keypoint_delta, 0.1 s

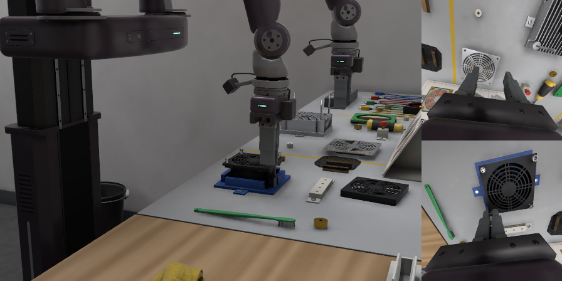R 111 274 1014, -1 100 0, 40 0 92, 8. L 333 226 1371, 1 100 0, 38 0 92, 55. Base. Camera 1163, 0 23 97, 100 0 0

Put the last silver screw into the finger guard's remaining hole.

R500502500503500507497500493 L500500500 B500500500
